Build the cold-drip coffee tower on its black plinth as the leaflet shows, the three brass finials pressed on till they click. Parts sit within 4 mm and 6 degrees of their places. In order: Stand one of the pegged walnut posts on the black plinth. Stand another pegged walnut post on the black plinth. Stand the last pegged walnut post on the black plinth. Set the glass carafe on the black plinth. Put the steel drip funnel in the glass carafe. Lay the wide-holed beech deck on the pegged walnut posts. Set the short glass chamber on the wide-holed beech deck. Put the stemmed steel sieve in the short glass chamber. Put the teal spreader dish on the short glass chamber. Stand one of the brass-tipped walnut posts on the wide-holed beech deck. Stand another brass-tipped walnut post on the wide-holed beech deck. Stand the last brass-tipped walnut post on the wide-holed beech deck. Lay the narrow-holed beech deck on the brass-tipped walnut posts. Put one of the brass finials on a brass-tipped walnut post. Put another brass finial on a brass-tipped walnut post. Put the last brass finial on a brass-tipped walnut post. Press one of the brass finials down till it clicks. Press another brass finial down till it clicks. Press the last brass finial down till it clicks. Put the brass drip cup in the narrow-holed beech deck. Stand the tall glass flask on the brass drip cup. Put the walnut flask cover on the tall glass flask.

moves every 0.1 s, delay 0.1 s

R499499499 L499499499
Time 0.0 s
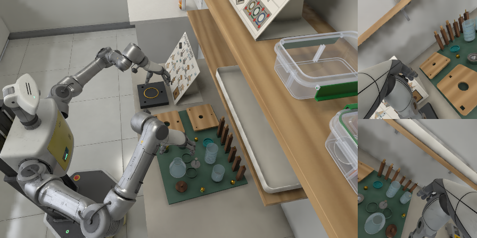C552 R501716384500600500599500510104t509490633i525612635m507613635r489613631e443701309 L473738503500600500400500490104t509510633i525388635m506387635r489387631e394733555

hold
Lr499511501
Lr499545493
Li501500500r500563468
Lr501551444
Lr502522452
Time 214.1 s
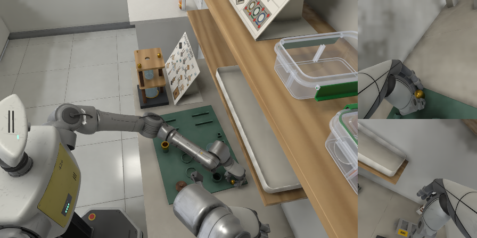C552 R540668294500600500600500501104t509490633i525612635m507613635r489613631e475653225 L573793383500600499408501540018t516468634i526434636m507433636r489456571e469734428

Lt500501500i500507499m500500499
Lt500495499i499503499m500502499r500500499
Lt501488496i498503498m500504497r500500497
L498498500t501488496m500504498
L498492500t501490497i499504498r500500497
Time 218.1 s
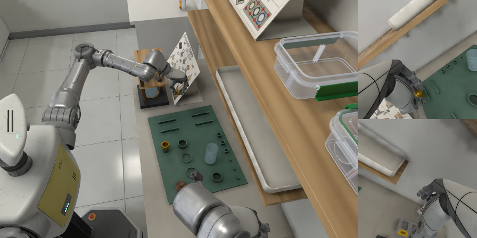C552 R540668294500600500600500501104t509490633i525612635m507613635r489613631e475653225 L502722475500600498403500475013t516465634i526437636m506435635r489453560e391683491

L466486544500488501500t499487496
L465486544501489501500t499487497
L465486543501489501500t499487497
L465486544501489501500t499487496
L466487544500489501500t499487496
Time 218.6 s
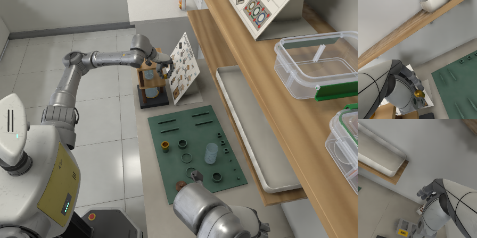C552 R540668295500600500600500501104t509490633i525612635m507613635r489613631e475653225 L483715500500600498411500455013t516466634i526437636m506435635r489453560e375695489

L466488544500489501500t499487496
L466489544500490501500t499487496
L465489545501491501500t499487496
L465490544501492501500t499487496
L464492544501493501500t499487496
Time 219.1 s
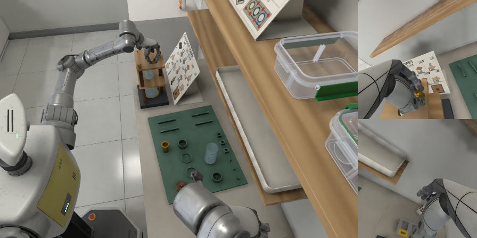C552 R540668295500600500600500501104t509490633i525612635m507613635r489613631e475653225 L467709521500600498419499441013t516466634i526437636m506435635r489453560e369698487

L464494545500493501500t499487496e493498499
L465496545500494500500t499487496e493497499
L465499544501496500500t499487496
L468503540501497500500t499487496
L473508533t499487496
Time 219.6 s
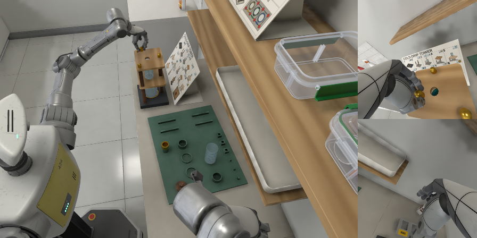C552 R540668295500600500600500501104t509490633i525612635m507613635r489613631e475653225 L449706544500600498426499433013t516466634i526437636m506435635r489453560e365697486

L484513519t498487496
L493516507t498487496
L498511500t498487496
Lt498487496
Lt498487496
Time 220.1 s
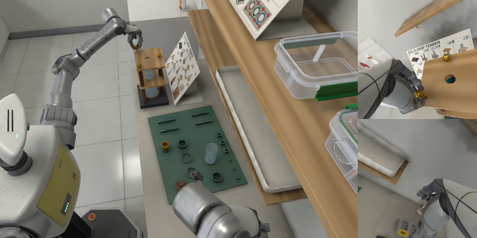C552 R540668295500600500600500501104t509490633i525612635m507613635r489613631e475653225 L442712553500600498427499432013t516466634i526437636m506435635r489453560e363700485

Lt498487496
Lt498487496
Lt498487496
L499500498t498487496
L499503498501500499500t498487496
L499505498502500498500t498487496
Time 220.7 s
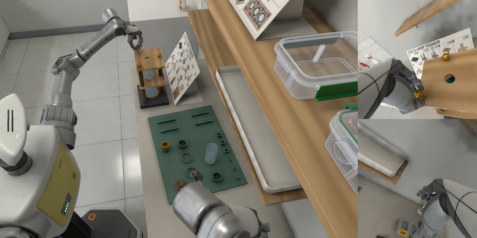C552 R540668295500600500600500501104t509490633i525612635m507613635r489613631e475653225 L442713553500600499427499432013t516466634i526437636m506435635r489453560e363700485

L499505498t498487496
L499506498t498487496
L499508499t498487496
L499506499t498487496
L499502499t498487496
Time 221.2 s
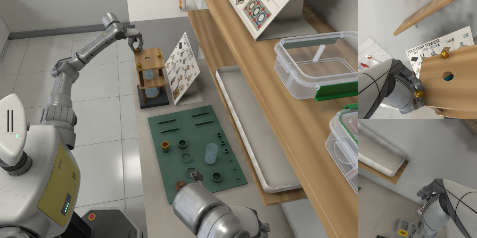C552 R540668294500600500600500501104t509490633i525612635m507613635r489613631e475653225 L443717553502600500427501432013t516466634i526437636m506435635r489453560e362704484

Lt498487496
Lt498487496
Lt498487496
Lt499494498i499503499m500503499
Lt500501500i500500501m500501500
L499499499i500499500m500499500
L499498499
Lt500501500i500499499m500499500
L498496498i500498500m500498500
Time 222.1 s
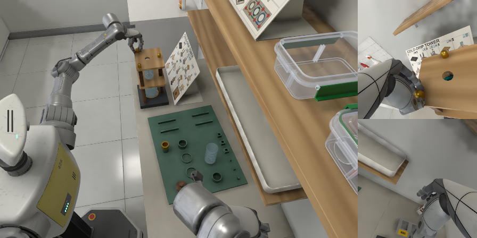C552 R540668295500600500600500501104t509490633i525612635m507613635r489613631e476653225 L443717553502600500427501432016t516467634i526436636m506434635r489453560e362704484

L498492498t499505500i500494500m500494500
L499485499t499506500i500490500m500493500r500502505
L499480499t499504500i500492500
L499479499t500501500r500501506
L499484498r500501506
